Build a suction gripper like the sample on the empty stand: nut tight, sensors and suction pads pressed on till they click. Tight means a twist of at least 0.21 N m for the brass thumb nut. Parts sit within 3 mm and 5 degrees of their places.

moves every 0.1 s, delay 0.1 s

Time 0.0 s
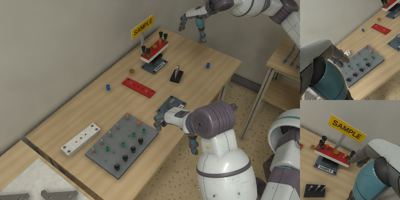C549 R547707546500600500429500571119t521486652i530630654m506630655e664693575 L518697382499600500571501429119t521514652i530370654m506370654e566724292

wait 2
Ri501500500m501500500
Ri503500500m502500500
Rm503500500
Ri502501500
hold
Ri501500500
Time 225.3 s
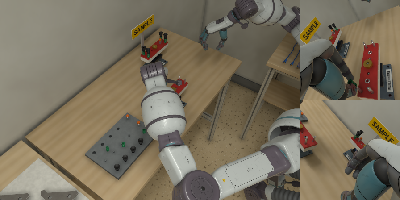C549 R574722539500600500402500519040t522527653i534588655m509589654e691715586 L506734471501600507489507401001t521458653i524428655m509445582e528703337

L500501500
L500502500
L500504500
L500506500
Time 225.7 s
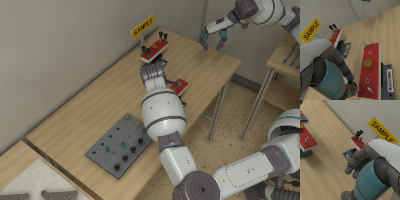C549 R574722539500600500402500519040t522527653i534588655m509589654e691715586 L506735471501600508489508401001t521458653i524428655m509445582e528703336

L500506500
L500505500
L500505500
L500505500
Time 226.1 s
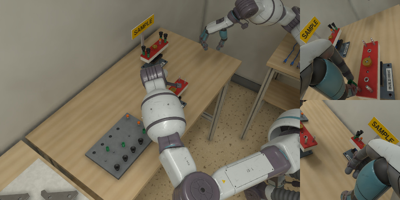C549 R574722539500600500402500519040t522527653i534588655m509589654e691715586 L506737471501600507489508401001t521458653i524428655m509445582e528704336

L500505500
L500505500
L500505500
L500503500
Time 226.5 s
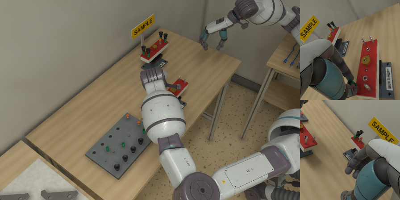C549 R574722539500600500402500519040t522527653i534588655m509589654e691715586 L506739471501600507489508401001t521458653i524428655m509445582e528704336

hold
hold
L500506500
L500512500
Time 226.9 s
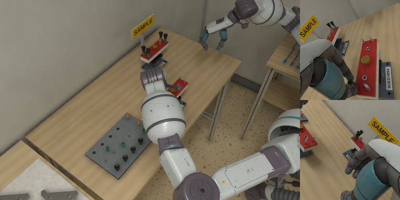C549 R574722539500600500402500519040t522527653i534588655m509589654e691715586 L506740471501600508489508401001t521458653i524428655m509445582e528705336

L500513499
L500510500
L500505500
hold
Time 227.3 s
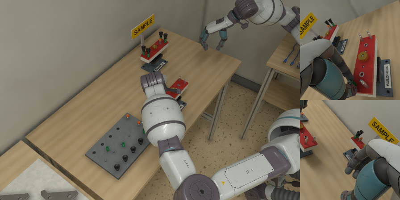C549 R574722539500600500402500519040t522527653i534588655m509589654e691715586 L506744471501600508489508401001t521457653i524428655m509445582e529706335

hold
L500501500
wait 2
Lt502495499
Lt500498500i500502500
Lt500501500i500499500
hold
Lt500501500
Lt500501500i500499500
Lt500503500i499497500
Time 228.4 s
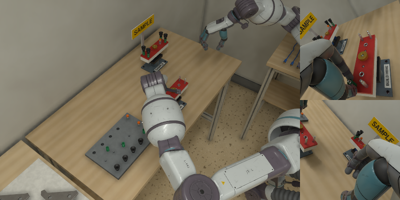C549 R574722539500600500402500519040t522527653i534588655m509589654e691715586 L506745471501600508489508401003t521459653i524426655m509445582e529706335

Lt500506500i499493500m500500502
Lm500501506
Lm500501506
Lm500498505
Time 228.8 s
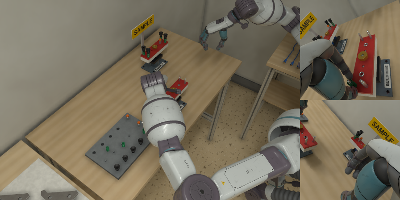C549 R574722539500600500402500519040t522527653i534588655m509589654e691715586 L506745471501600508489508401011t521464653i523420655m509446586e529706335

Lm500500503
Lm500500503
Lm500500502
Lm500500502
Lm500500502
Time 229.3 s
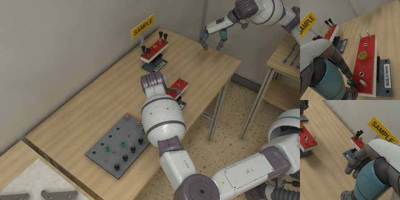C549 R574722539500600500402500519040t522527653i534588655m509589654e691715586 L506745471501600508489508401012t521465653i523419655m509445592e529706335

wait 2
L500499500
L500491500
L499482499
L492479491
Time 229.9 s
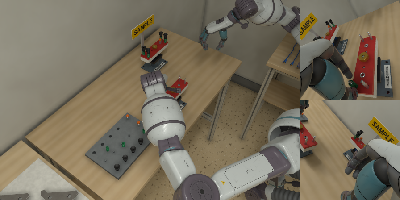C549 R573722539500600500402500519040t522527653i534588655m509589654e691715586 L506741471501600508489508401012t521465653i523419655m509445592e529705335

L482483480
L473498471
L468514466499500500500
L466523464
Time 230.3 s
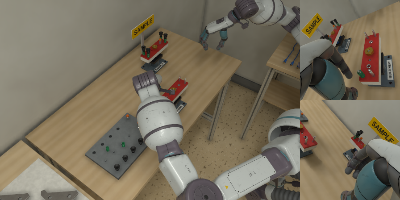C549 R574722539500600500402500519040t522527653i534588655m509589654e691715586 L496740459501600507489507401012t521465653i523419655m509445592e531708330

L466524465
L467524465
L467524465499500500500
L467524465
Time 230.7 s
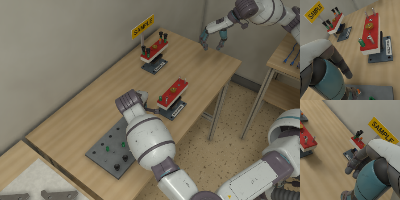C549 R574722539500600500402500519040t522527653i534588655m509589654e691715586 L482750444501600507489507401012t521465653i523419655m509445592e535713324

L467524465
L468524466
L469523467
L476521475499500500500
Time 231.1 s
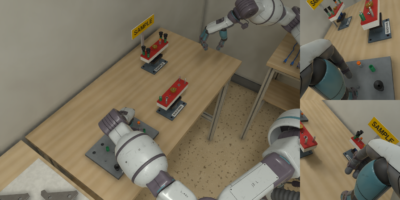C549 R574722539500600500402500519040t522527653i534588655m509589654e691715586 L468761429501600507489507401012t521465653i523419655m509445592e537716321

L485518484
L493512493
hold
hold
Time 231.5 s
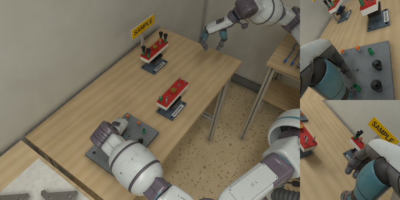C549 R574722539500600500402500519040t522527653i534588655m509589654e691715586 L464766424501600506489506401012t521465653i523419655m509445592e536717321

hold
hold
hold
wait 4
L500507499
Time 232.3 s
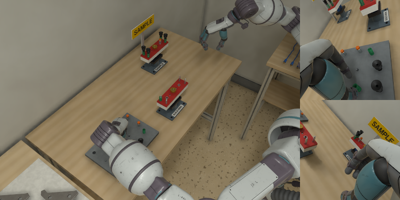C549 R574722539500600500402500519040t522527653i534588655m509589654e691715586 L464766424501600506489506401012t521465653i523419655m509445592e537717321

L500515499500499500500
L500517499
L500513500
L500507500
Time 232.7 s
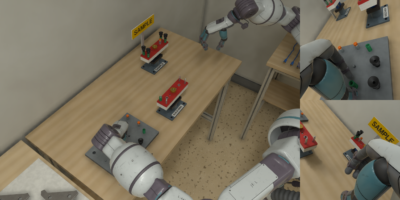C549 R573722539500600500402500519040t522527653i534588655m509589654e691715586 L464772424501600506490506401012t521465653i523419655m509445592e537718320

hold
hold
Lt500498500i500503500
Lt501495500i501506500
Lt500495500i501506500
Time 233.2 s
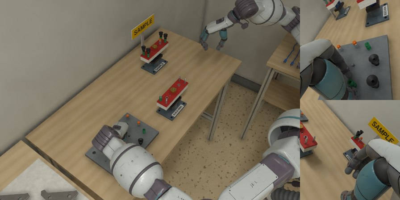C549 R574722539500600500402500519040t522527653i534588655m509589654e691715586 L464772424501600506490506401009t521463653i523422655m509445592e537718320

Lt500495500i501507500
Lt500495500i501506500
Lt500495500i501506500
Lt500498499i500503499
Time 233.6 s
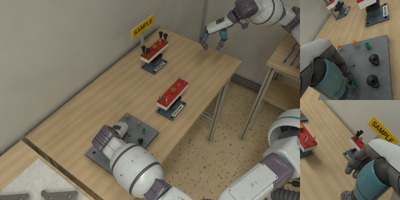C549 R574722539500600500402500519040t522527653i534588655m509589654e691715586 L464772424501600506490506401002t521458654i524428656m509445593e537718320

Lt501495498i501506497m500500498
Lm500501496
Lt501493498i501507498
Lm500500496
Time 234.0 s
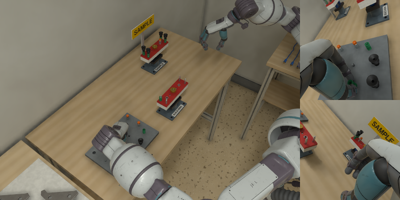C549 R574722539500600500402500519040t522527653i534588655m509589654e691715586 L464773424501600506490506401001t521458653i525429655m509446589e537718320

Lm500500496
hold
L500499500t501494499m500500496
L500494500
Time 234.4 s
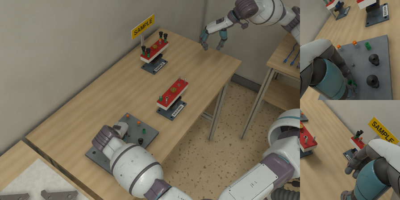C549 R574722539500600500402500519040t522527653i534588655m509589654e691715586 L464772424501600506490506401001t521458653i524429655m509446585e537718320

L501486500
L503477502e500500499
L507470506500502500500e499498500
L518469515500504500500e498496502
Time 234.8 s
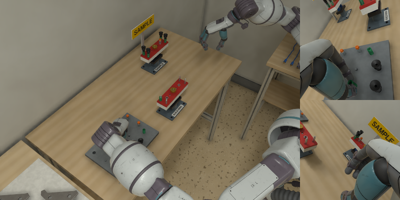C549 R574722539500600500402500519040t522527653i534588655m509589654e691715586 L465764425501600506489506401001t521459653i524429655m509446583e537718320

L528470524500506500500e497494504
L534474528499507500500e495494507
L535476530499507500500
L536478530500507499500
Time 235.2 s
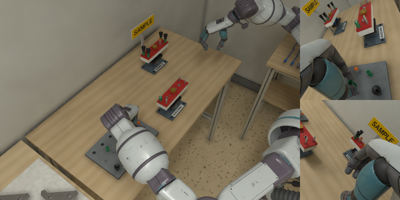C549 R574722539500600500402500519040t522527653i534588655m509589654e691715586 L479752437500600505479505402001t521459653i524429655m509446583e535715323

L536478530501508499500
L536478530500508499500
L536478530500508499500
L536477531500508499500
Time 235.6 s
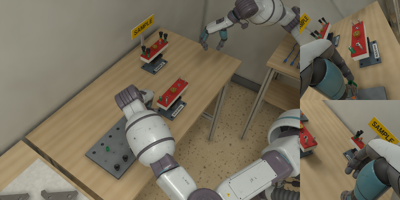C549 R574722539500600500402500519040t522527653i534588655m509589654e691715586 L494742450502600505468505405001t521459653i524429655m509446583e532709328

L535478530500507499500e491489517
L535479529501507499500
L532483527501507499500
L523492520500505499500
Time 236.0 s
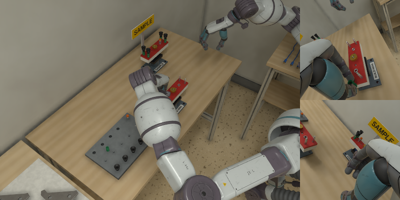C549 R574722539500600500402500519040t522527653i534588655m509589654e691715586 L509733462503600505458506409001t521459653i524429655m509446583e528704336

L514501512500503499500
L506504505
hold
L500501499
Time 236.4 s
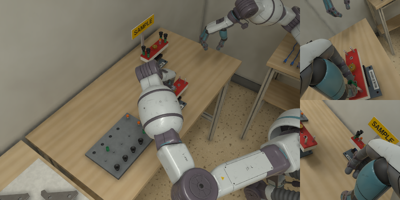C549 R573722539500600500402500519040t522527653i534588655m509589654e691715586 L513733466503600505456506411001t521459653i524429655m509446583e527702339

hold
hold
hold
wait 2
L500500501500500501500
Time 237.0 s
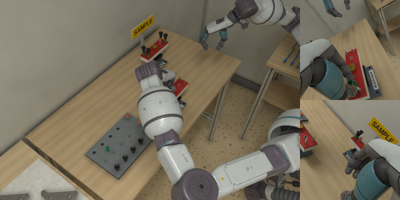C549 R574722539500600500402500519040t522527653i534588655m509589654e691715586 L513733466504600505456506411001t521459653i524429655m509446583e527703338

L501501503499500502500
L501501503499500502500
L501501502
L500502500500500501500
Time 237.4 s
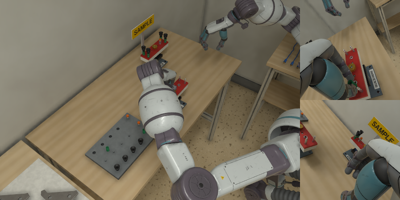C549 R574722539500600500402500519040t522527653i534588655m509589654e691715586 L513734467501600504456504410001t521459653i524429655m509446583e527702339

L500503500
L500504500
L500505500
L500505500
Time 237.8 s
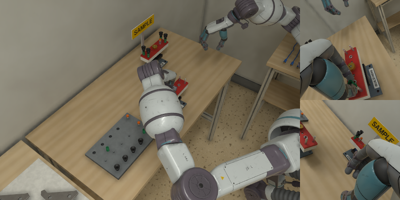C549 R574722539500600500402500519040t522527653i534588655m509589654e691715586 L513735467501600504456504410001t521459653i524429655m509446583e527702339

L500505500t502493498i501505499m500499499
L500505500
L500505500
L500505500
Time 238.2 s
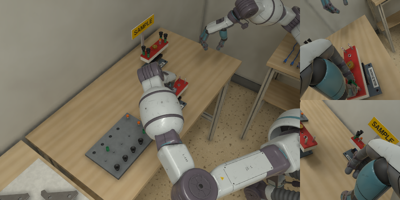C549 R574722539500600500402500519040t522527653i534588655m509589654e691715586 L513738467501600504456504410001t522458653i524428656m509445582e527703338

L500505500
L500504500
hold
L500501500
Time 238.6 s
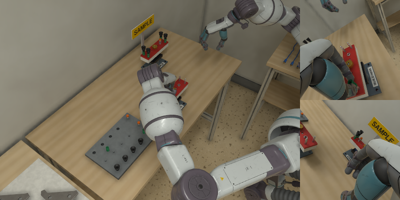C549 R574722539500600500402500519040t522527653i534588655m509589654e691715586 L513739467501600504456504410001t522457653i524428656m509445582e527703338

hold
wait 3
L500506500
L500512500
L500514500
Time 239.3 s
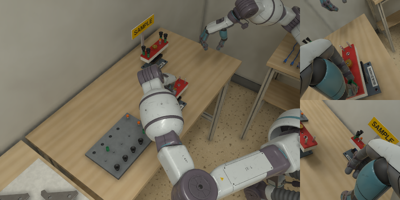C549 R574722539500600500402500519040t522527653i534588655m509589654e691715586 L513742467501600504456504410001t522457653i524428656m509445582e527704338

L500510500
L500505500
hold
L500501500
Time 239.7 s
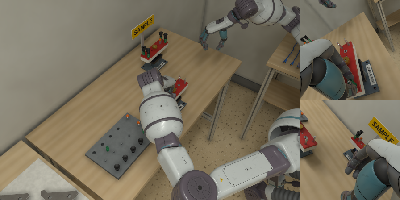C549 R574722539500600500402500519040t522527653i534588655m509589654e691715586 L513744467501600504456504410001t522458653i524428656m509445582e527705338

hold
Lt500496499i500505498
Lt500499500i500502500
Lt501500500i500499500
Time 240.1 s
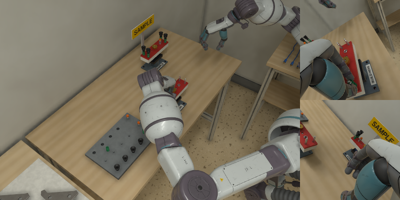C549 R574722539500600500402500519040t522527653i534588655m509589654e691715586 L513745467501600504456504410002t522458653i524428656m509445582e527705338

Lt501500500
Lt500501500i500499500
Li500499500
Lt500503500i500497500
